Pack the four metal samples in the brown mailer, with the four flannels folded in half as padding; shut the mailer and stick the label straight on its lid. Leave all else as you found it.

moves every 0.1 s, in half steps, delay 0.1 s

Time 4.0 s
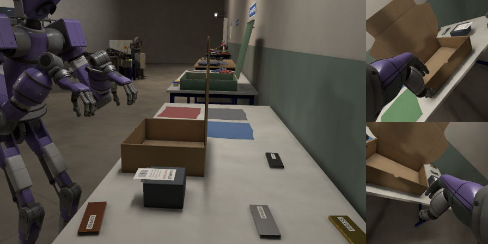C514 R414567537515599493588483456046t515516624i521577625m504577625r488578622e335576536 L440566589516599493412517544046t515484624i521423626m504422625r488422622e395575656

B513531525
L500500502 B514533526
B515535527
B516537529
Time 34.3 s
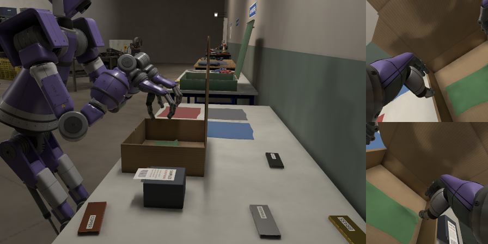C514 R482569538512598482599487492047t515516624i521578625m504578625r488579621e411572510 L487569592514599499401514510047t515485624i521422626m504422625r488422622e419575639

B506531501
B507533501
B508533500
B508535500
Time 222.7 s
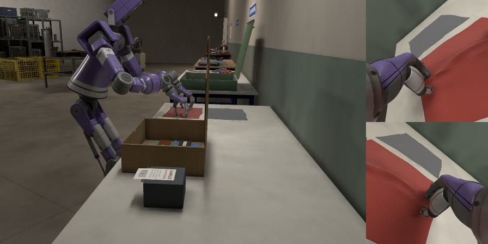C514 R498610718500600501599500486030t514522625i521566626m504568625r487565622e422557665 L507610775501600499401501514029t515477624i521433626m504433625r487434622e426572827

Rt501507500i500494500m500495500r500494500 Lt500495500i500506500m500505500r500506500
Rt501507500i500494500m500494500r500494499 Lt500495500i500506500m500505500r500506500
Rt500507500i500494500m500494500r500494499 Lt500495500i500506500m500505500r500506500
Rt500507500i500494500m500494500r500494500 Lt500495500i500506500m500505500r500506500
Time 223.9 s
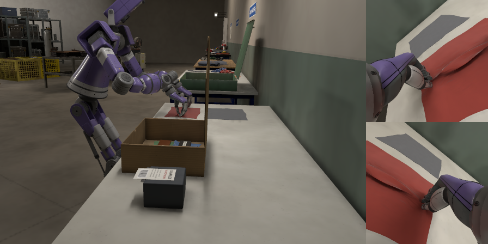C514 R498609718501600501599499486000t515535625i521549625m504549625r487547622e422557665 L507609775500600500401500514000t515464626i522449626m504450626r487453621e426572827

Rt502521493i499490496 Lt502481493i498512495m500505497
Rm500496498 Lt502480493i498512495
hold
hold
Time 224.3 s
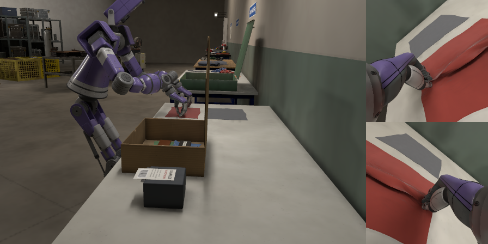C514 R498610717501600501599499486000t514537625i522548625m504548625r487547622e422557665 L507610774500600500401500514000t514464625i522450626m504450625r487453621e426572827

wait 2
R500500498 L500500502
R502496498 L500496502
R502490500 L502490500
R500484500498502500500 L500482500
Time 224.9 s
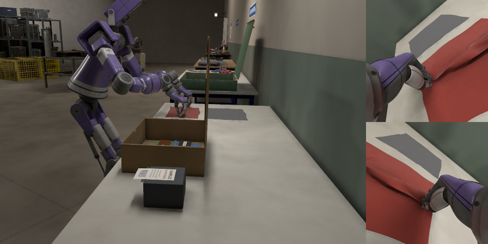C514 R499609717500600501599500486000t514537625i522548625m504548625r487547622e422557665 L507609775500600500401500514000t514463625i522450625m504450626r487453621e426572827

R500480500 L500480500
R502482502 L500482500
R502484500500500502500 L500484500
R500484500 L500482498
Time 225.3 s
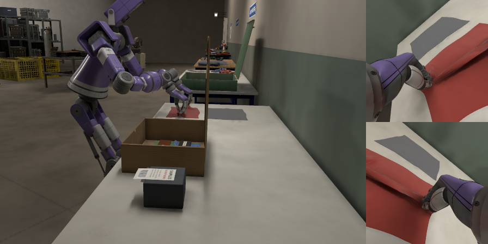C514 R499605717500600500599500485000t514537625i522548625m504548625r487547622e423556665 L507605775500600500401500514000t514463625i522451625m504450626r487453621e427572827

R500486500 L500486498
R500492500 L500492500
R500496500 L500496500
hold
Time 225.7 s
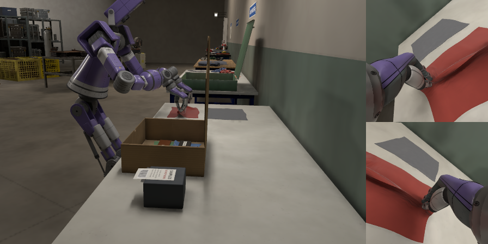C514 R499602717500600500599500485000t514537625i522548625m504548625r487547622e424555664 L507602774500600500401500514000t514463625i522451625m504450626r487453621e428571827

hold
hold
R500490500 L500490500
R500478500500500498500 L498478500
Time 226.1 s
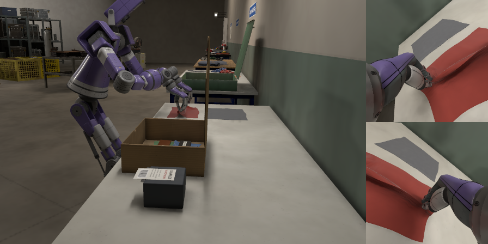C514 R499602717500600500599500485000t514537625i522548625m504548625r487547622e424555664 L507602774500600500401500514000t514463625i522451625m504450626r487453621e428571827

R500466500 L498466500500500498500
R498458500500498498500 L498458500500500496500
R500454502498498496500 L498454500
R500456500498500496500e511482493 L498454500500500498500
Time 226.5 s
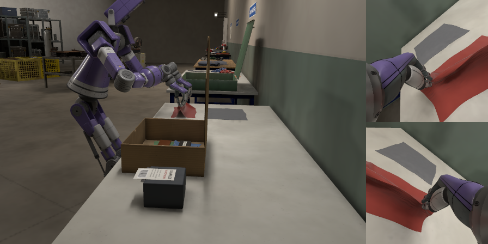C514 R499592717502600499599498486000t514537625i522548625m504548625r487547622e425553663 L506592774502600499401502514000t514462625i522451625m504450626r487453621e430570827

R500456500500500496500 L498456500500500496500
R500454500500498496500 L498456498500500496500
R500454500500498494500 L498456498500498494500
R500456500500498494500 L498454500499498492500
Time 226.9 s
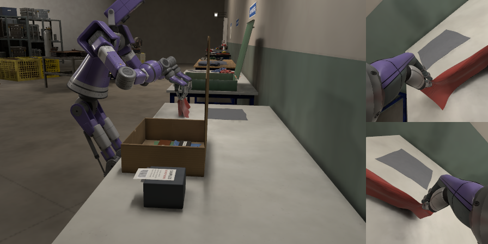C514 R499583717506600499599494486000t514537625i522548625m504548625r487547622e426550662 L506584774505600499401505514000t514462625i522451625m504450626r487453621e432569827

R500454500499500492500 L498452500499498492500
R502454502499500492500 L500454500499500492500
R502454500499498490500 L500456500499500490500
R500454500499498490500 L500456500499498490500
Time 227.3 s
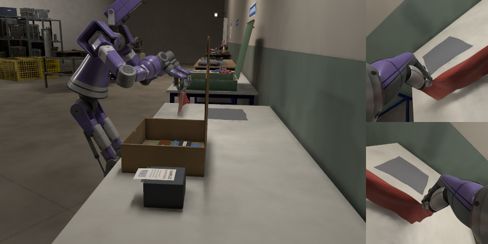C514 R499573718512599498598488487000t514537625i522548625m504548625r487547622e428547661 L506573774512599499402512513000t514462625i522451625m504450626r487453621e434567827

R500456500497498490500e508482493 L498456500499498490500e514488503
R502456500497498488500e508482493 L500454498499498488500
R502456500499500488500e506486494 L500454500499498488500
R502454500499500488500 L500454500497500488500
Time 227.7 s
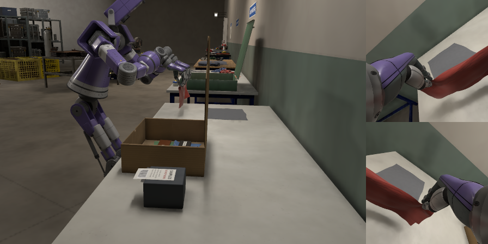C514 R500563717520598497597479489000t514537625i522548625m504548625r487547622e429544659 L506563774520598498403521512000t514462625i522451625m504450626r487453621e437565828

R502452500499498488500 L500454500497500488500
R502454500499498488500 L500456500499498490500
R500460500499498490500 L500460498499498490500
R500464500499498490500 L500464498499500490500
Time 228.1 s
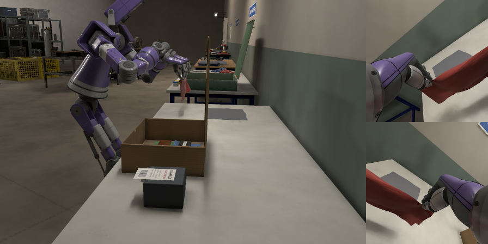C514 R501553717529596497595471490000t514537625i522548625m504548625r487547622e430541658 L507553774529596497405529510000t514462625i522451625m504451626r487453621e439564827

R500472500499500492500 L500472500499500492500
R502480500498500494500 L500478502500498494500
R502490500
R500498500500500500500 L500498500
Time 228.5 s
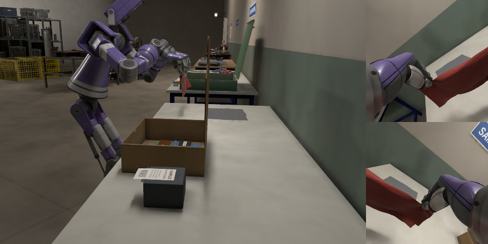C514 R501547717534594496593466491000t514537625i522548625m504548625r487547622e431540658 L507548774534594497406534510000t514462625i522451625m504451626r487453621e441562826

hold
hold
hold
hold
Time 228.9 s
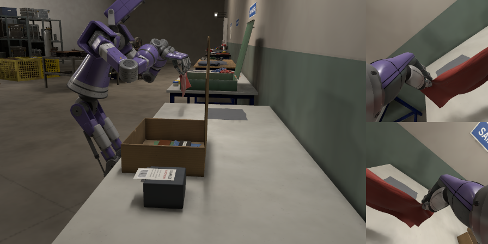C514 R501547717534594496593466491000t514537625i522548625m504548625r487547622e431540658 L507548774534594497406534510000t514462625i522451625m504451626r487453621e441562826

hold
hold
hold
R502496500 L502496500
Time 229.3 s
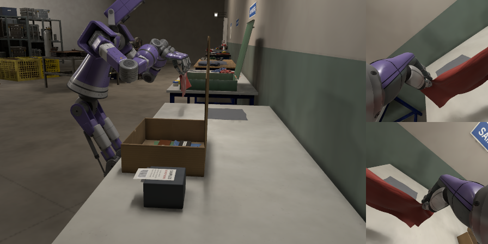C514 R501548717534594496593466491000t514537625i522548625m504548625r487547622e431540658 L507548774534594497406534510000t514462625i522451625m504451626r487453621e441562826

R504492500 L504490498
R506486500500500498500 L506486498500500498500
R506484500 L506484500
R508484499 L506484500
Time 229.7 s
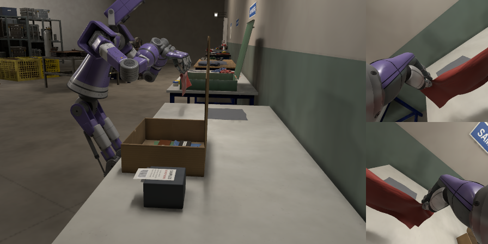C514 R502545717535594496593465491000t514537625i522548625m504548625r487547622e432539658 L508545774535594497407535510000t514462625i522451625m504451626r487453621e443561826

R508484499502500498500 L506484500500500498500
R506486498 L506486500
R504490498 L504490500
hold
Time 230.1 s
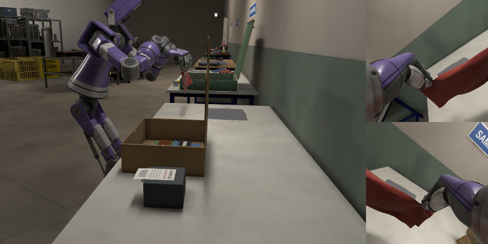C514 R503542717536593497593464490000t514537625i522548625m504548625r487547622e433538659 L509542774535593497407536510000t514462625i522451625m504451626r487453621e445560825

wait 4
B500499500
B500497500
B500495500
B500493500
